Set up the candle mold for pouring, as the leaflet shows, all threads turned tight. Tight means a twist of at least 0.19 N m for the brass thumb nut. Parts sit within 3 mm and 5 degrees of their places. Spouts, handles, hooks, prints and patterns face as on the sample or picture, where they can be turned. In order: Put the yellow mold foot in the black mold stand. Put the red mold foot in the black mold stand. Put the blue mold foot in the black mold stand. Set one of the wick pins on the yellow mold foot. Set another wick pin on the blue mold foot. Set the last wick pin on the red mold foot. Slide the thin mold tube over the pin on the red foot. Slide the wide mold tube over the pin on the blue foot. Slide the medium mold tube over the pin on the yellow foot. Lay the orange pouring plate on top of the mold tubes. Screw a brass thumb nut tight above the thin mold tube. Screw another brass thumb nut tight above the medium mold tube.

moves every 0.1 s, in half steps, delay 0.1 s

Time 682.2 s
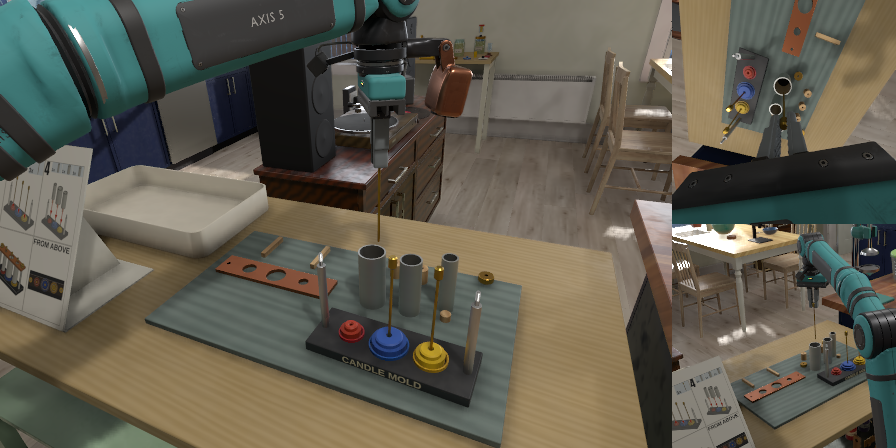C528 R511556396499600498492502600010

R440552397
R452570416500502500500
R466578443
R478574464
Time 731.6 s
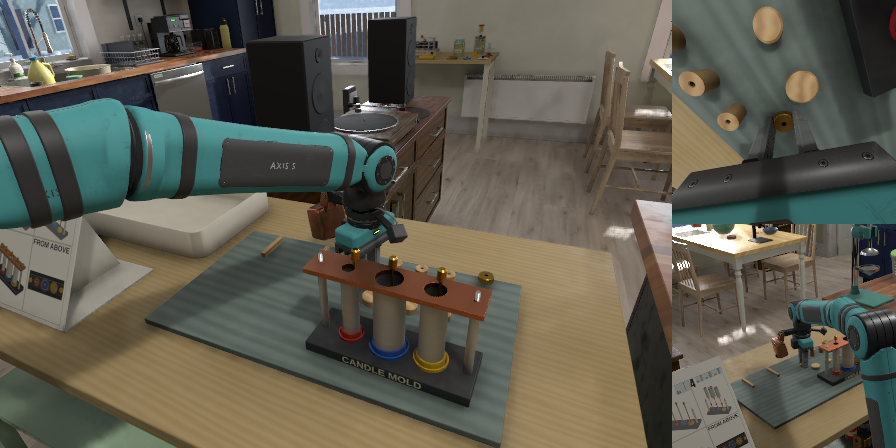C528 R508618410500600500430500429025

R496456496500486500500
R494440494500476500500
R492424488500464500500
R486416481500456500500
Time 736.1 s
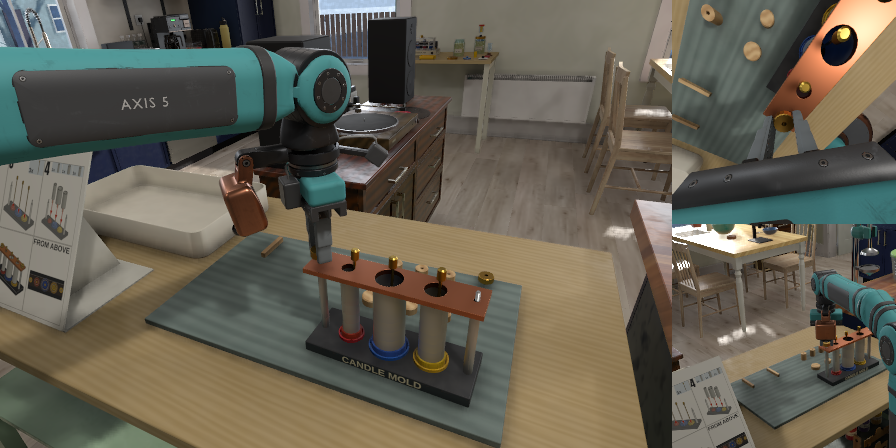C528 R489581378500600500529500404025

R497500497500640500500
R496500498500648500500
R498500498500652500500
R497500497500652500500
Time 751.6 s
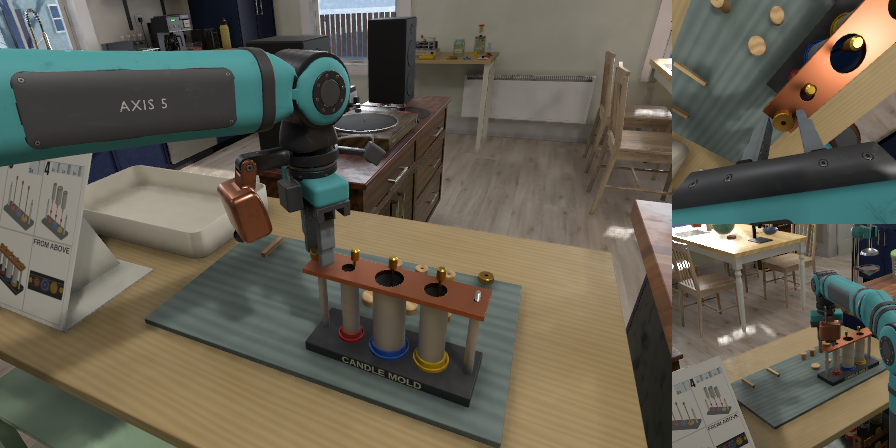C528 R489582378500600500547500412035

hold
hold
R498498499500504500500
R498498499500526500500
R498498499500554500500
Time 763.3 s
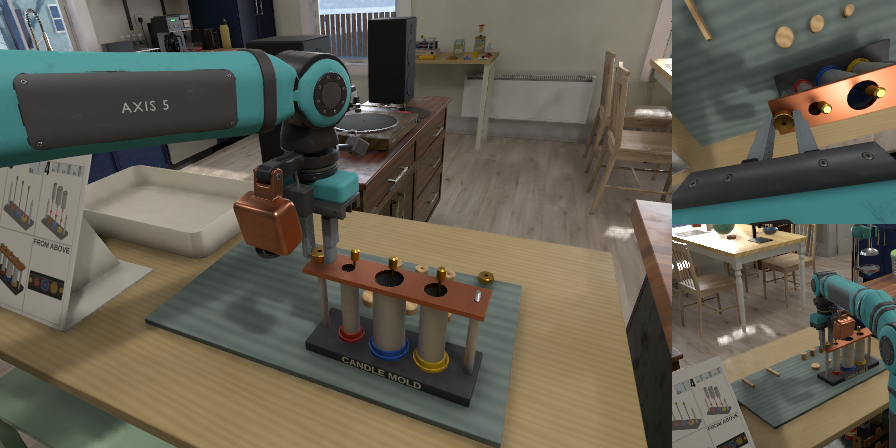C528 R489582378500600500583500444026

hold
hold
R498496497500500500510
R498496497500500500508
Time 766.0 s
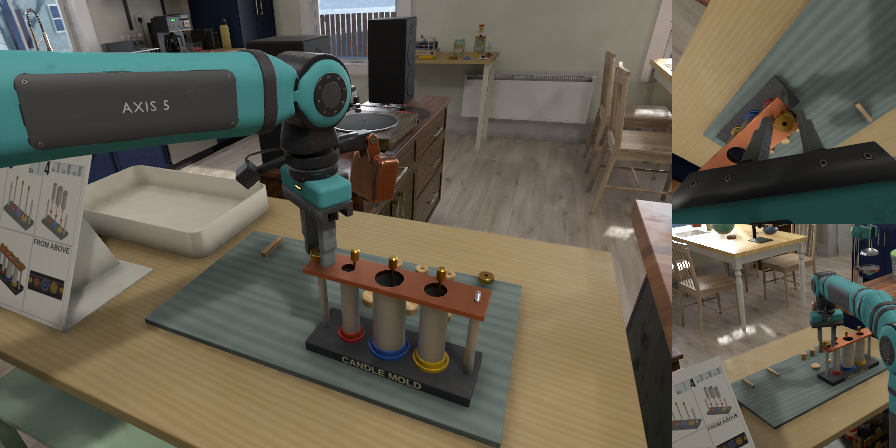C528 R489582378500600500439500579034

R496498498500346500500
R497498499500348500500
R498498499500348500500
R498498500500348500500
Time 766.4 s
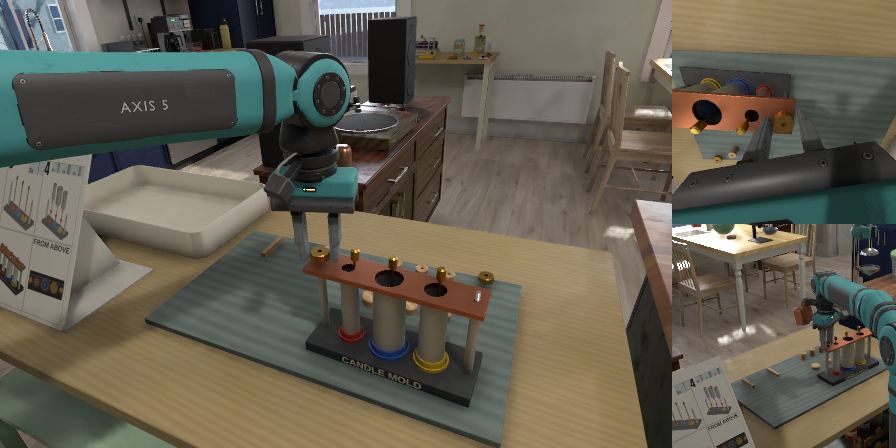C528 R489582378500600500400500509034

R498498500500346500500
R498498499500346500500
R498496499500346500500
R499496499500348500500
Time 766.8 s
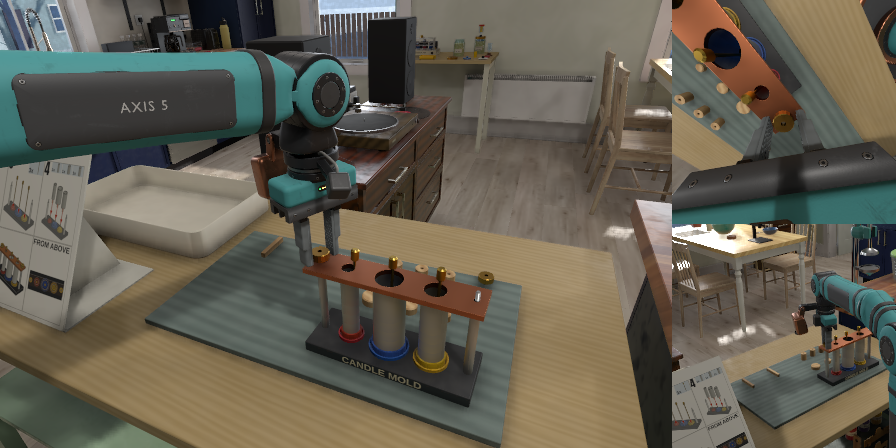C528 R489582378500600500426500432034

R499496498500348500500
R497498499500352500500
R498498498500368500500
R496498498498392500500
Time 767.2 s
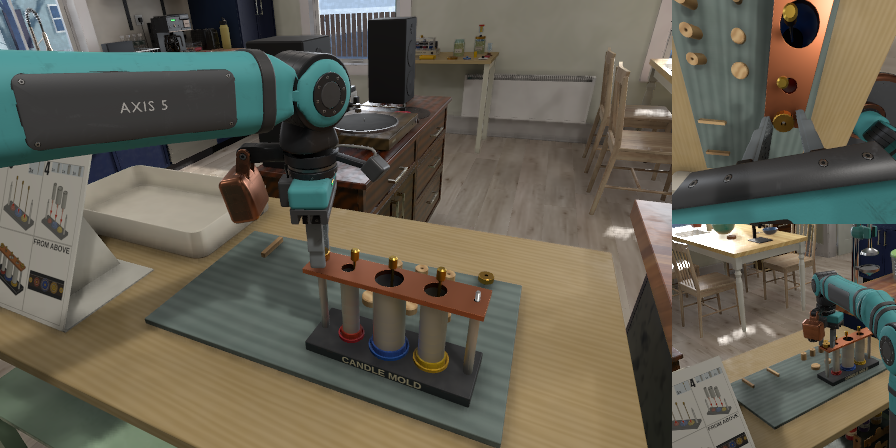C528 R489582378500600501499501400034

R496498499498430500500
R498498499498462499500
hold
R498496499500496500481
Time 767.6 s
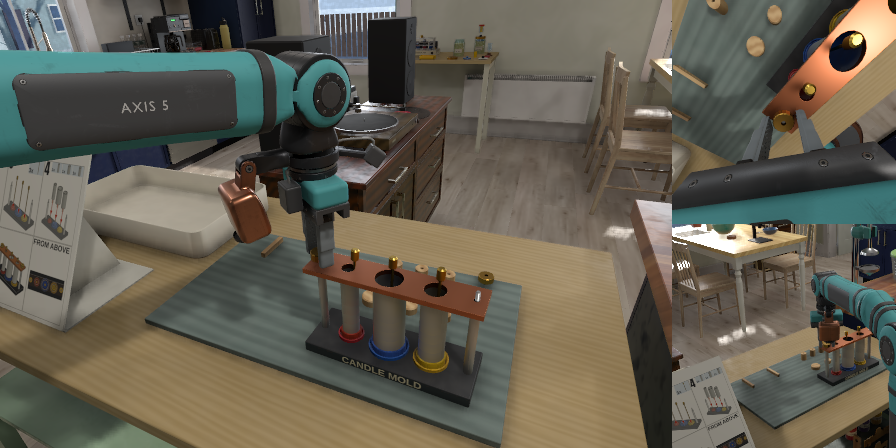C528 R489582378500600500546500411034

hold
hold
hold
R496496498500504500500
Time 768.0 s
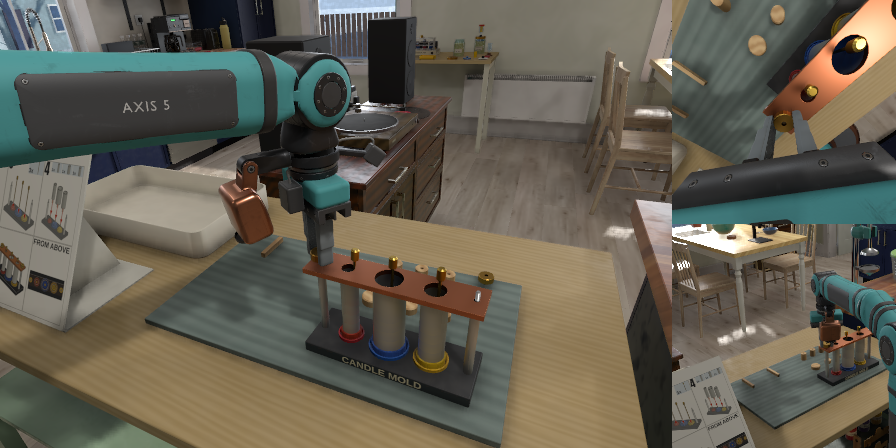C528 R489582378500600500547500412024

R496496498501526498500
R496496498501554498500
R496496498500592500500
R497496497500622500500
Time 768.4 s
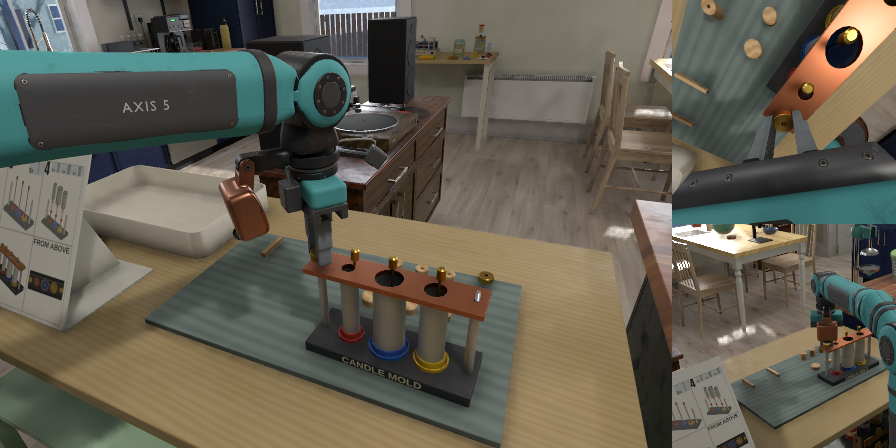C528 R489582378500600500533500406024

R497496497500642500500
R498496498500650500500
R498496498502652500500
R498496499502654499500
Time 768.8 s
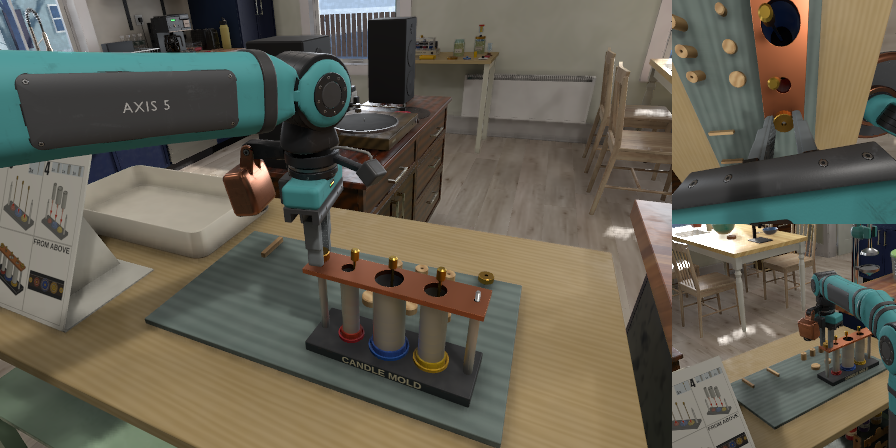C528 R489582378500600500461500408024

R496496497502654499500
R497496497502654499500
R497496498501654498500
R496496498501654498500
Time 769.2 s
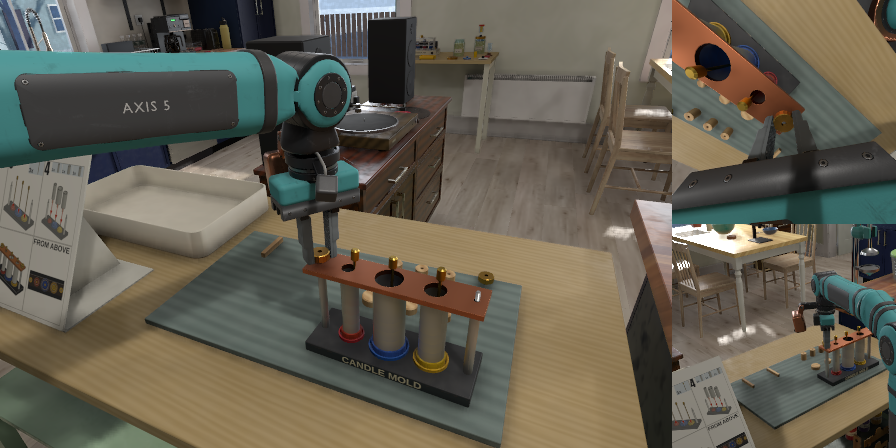C528 R489582378500600500406500466024

R497496497500654500500
R498496498500654500500
R498496498500654500500
R497496497500654500500
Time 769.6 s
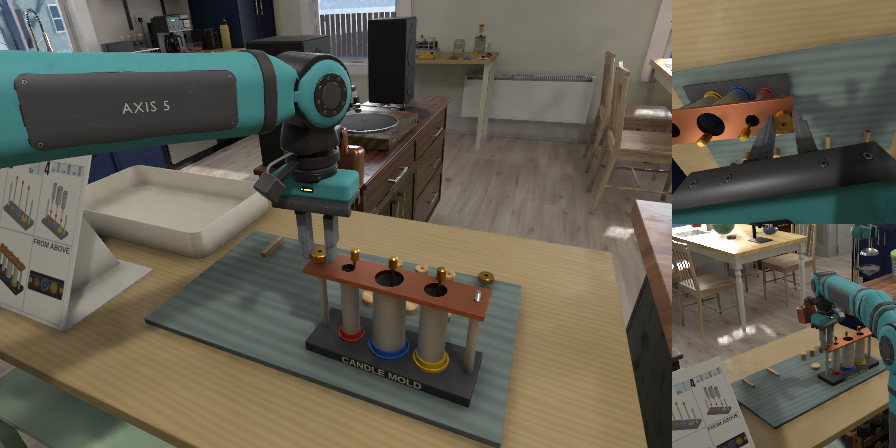C528 R489582378500600500411500546024

R496496498500654500500
R497496497500654500500
R497496498500654500500
R497496497500652500500
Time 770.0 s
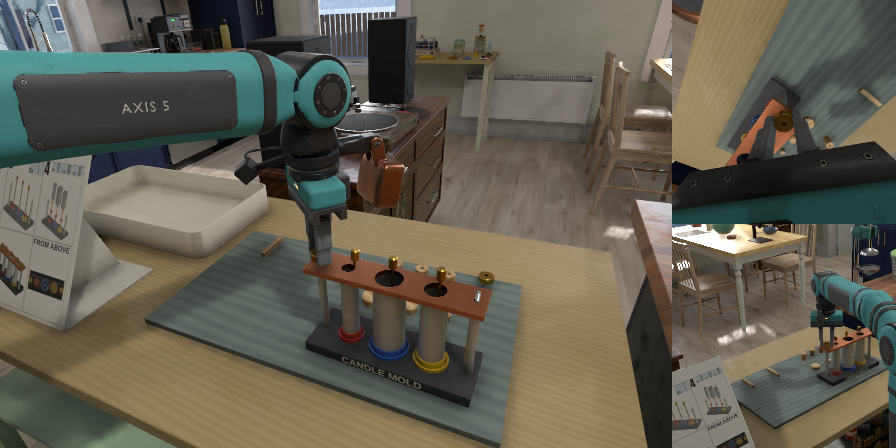C528 R489582378500600500474500597024

R496496497500652500500
R498496498500652500500
R498496499500654500500
R496496497500654500500
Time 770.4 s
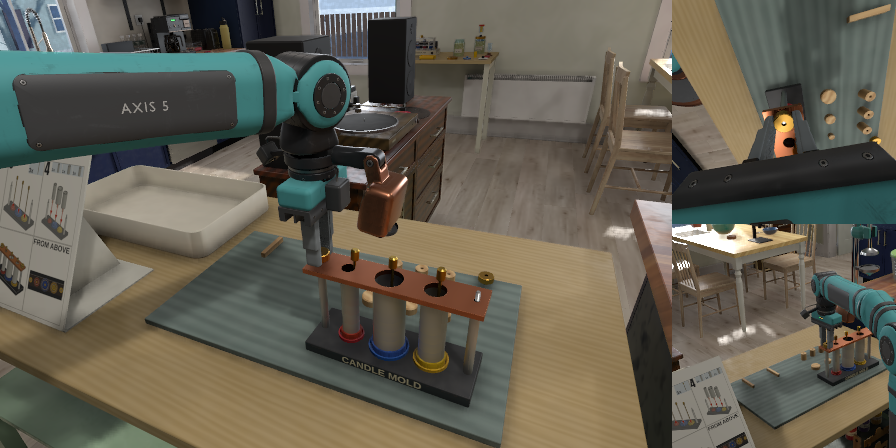C528 R489582378500600500553500585024

R498496497500654500500
R497496497500654500500
R496496498500656500500
R497496497500654500500
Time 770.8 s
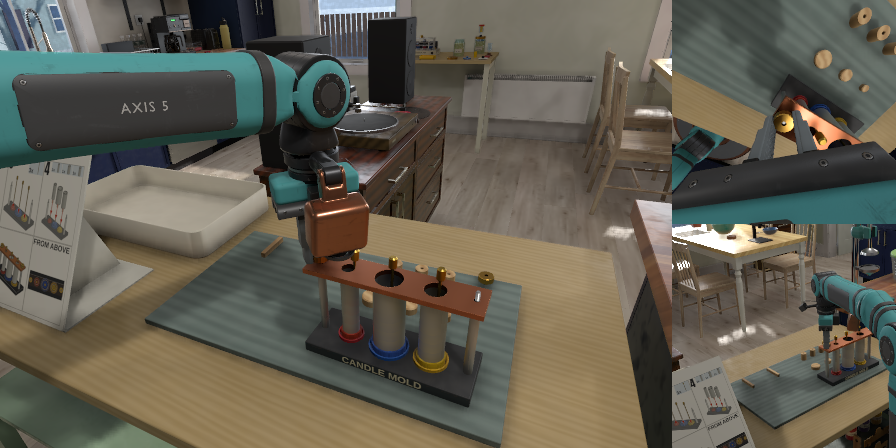C528 R489582378500600500598500520024

R496496498500638500500
R498496498500616500500
R498496499500580500500
hold
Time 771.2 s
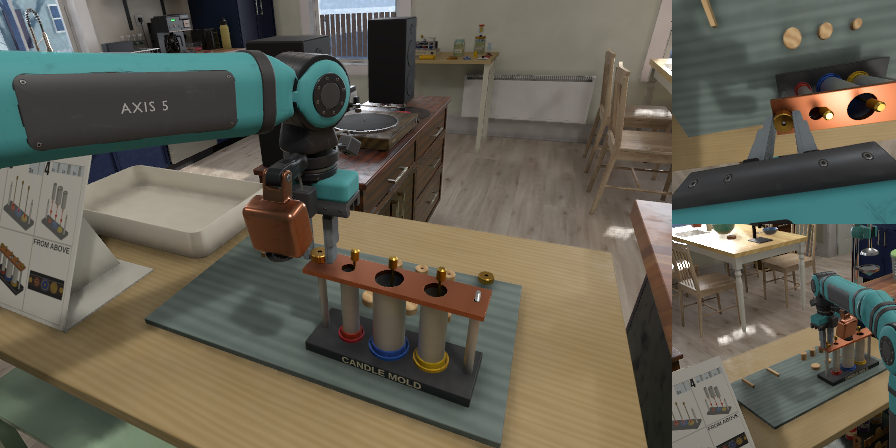C528 R489582378500600500589500455025

hold
hold
hold
hold
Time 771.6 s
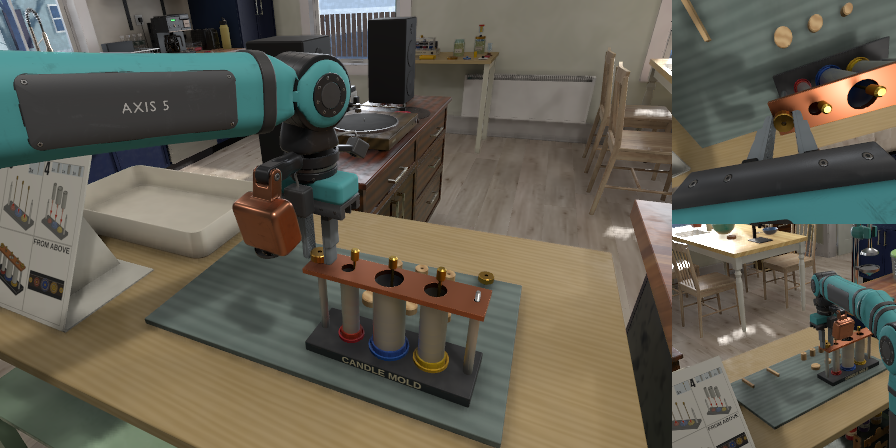C528 R489582378500600500584500445025

R496496498500510500510
hold
hold
R499496498
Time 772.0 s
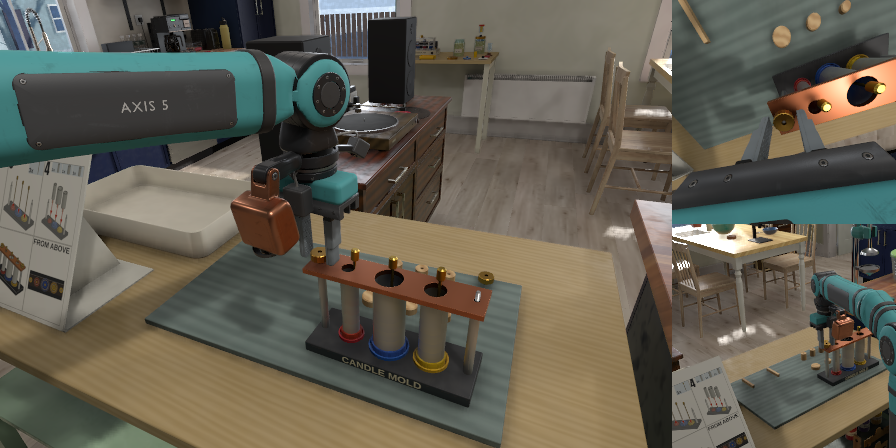C528 R489582378500600500582500443035

R499492498
R499480498
R500468500502496499500
R504454502502488499500
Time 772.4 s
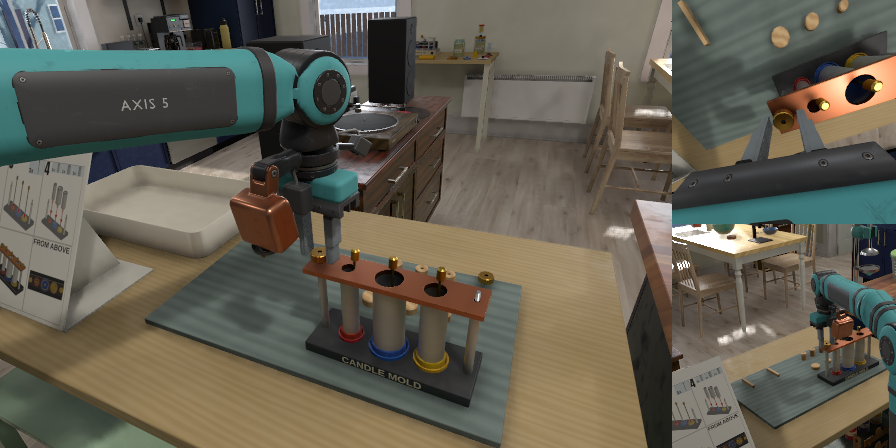C528 R489581378500600500581500442035

R521454509500476500500
R544464518500464500500
R565480527500456500500
R578500531500450500500
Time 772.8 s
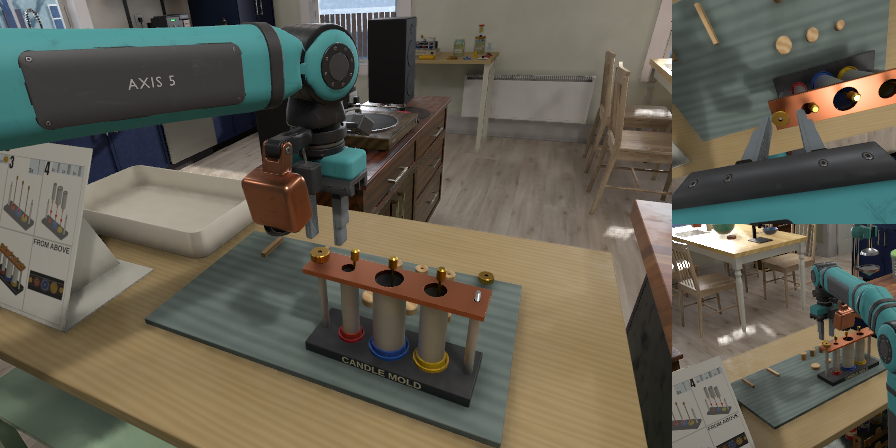C528 R493575379500600500588500453035

R581512533500448500500
R583522533500448500500
R580528532500448500500
R578532532500448498500
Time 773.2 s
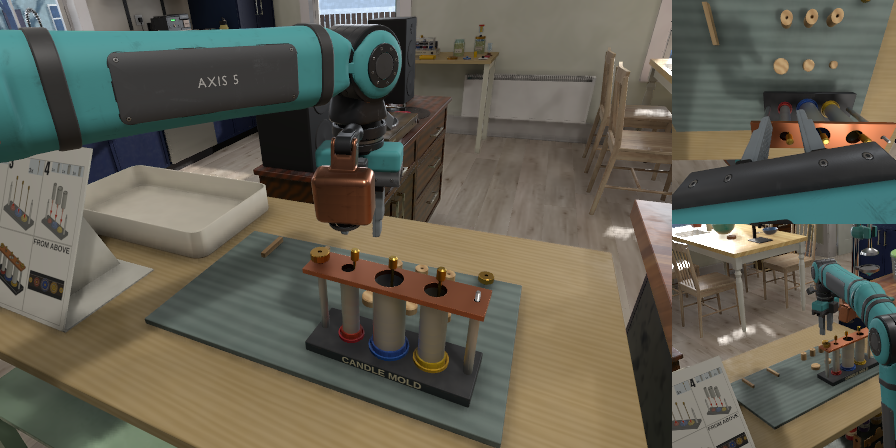C528 R506577385500600500598500479035

R577536531500448498508
R578536532500448498500
R577538531500448498500
R577540531500448500500
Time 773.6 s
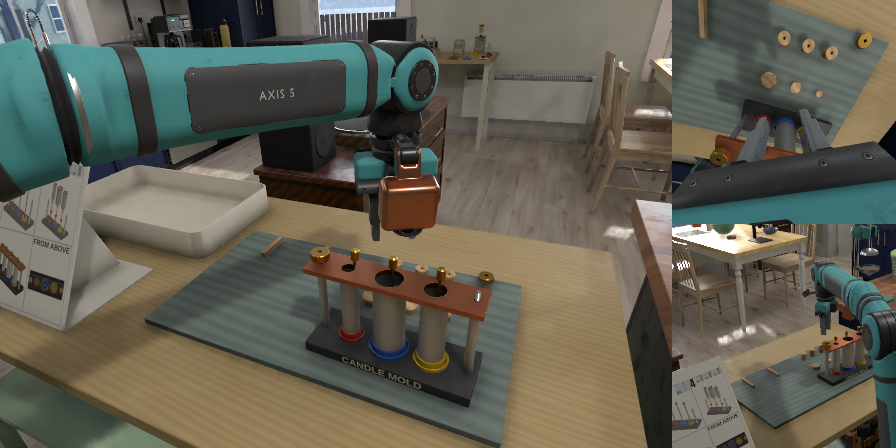C528 R519582390500600500600500507043

R577540531502448500500
R576540530502448500500
R577540530500448498500
R574542531501448498500
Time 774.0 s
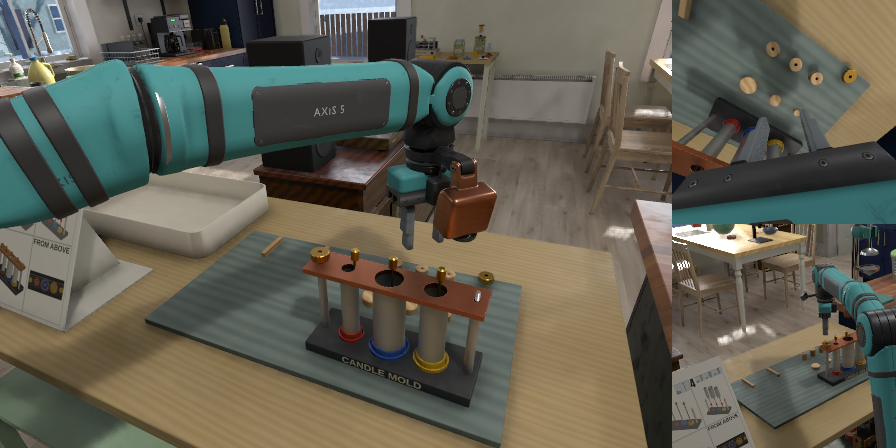C528 R531589395499600500594501535043

R574544531501448498500
R574544531501448498500
R576544529501448498500
R574544530501448498500
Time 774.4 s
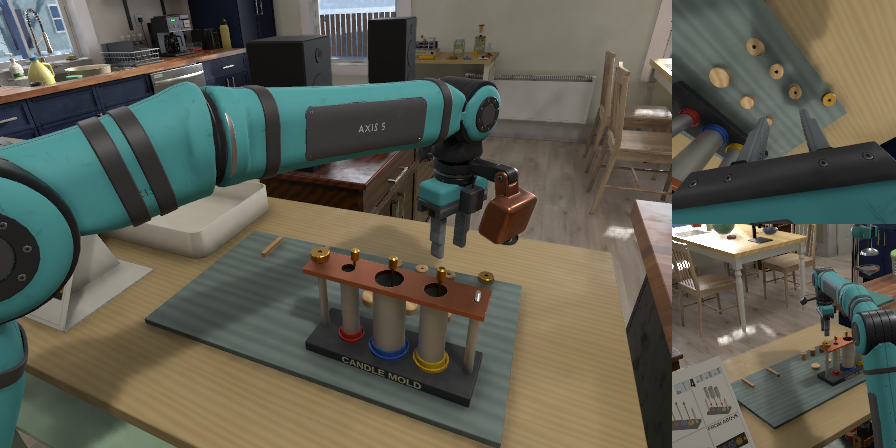C528 R543596400500600500580500560043

R574546529500448500500
R572546529500448500500
R566546527500452500500
R557544523502456499500
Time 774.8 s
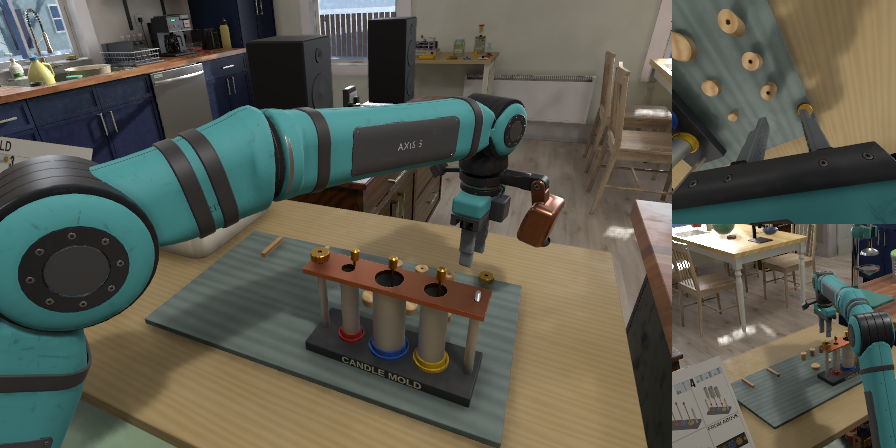C528 R555604404500600500560500580043

R541536517501466497500
R527528509501474497500
R515518506
R505508502500492500500
